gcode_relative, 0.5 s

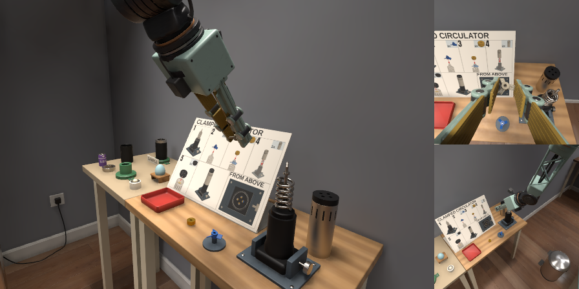R 736 -230 286, 67 3 -74, -6 -99 -10, 34. Camera 308 -610 395, 68 70 -23, 72 -69 3

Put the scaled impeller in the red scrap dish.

G91 G1 X-10.7 Y126.5 Z-27.1 A-2.3 B0.7 C-0.1 S1.0
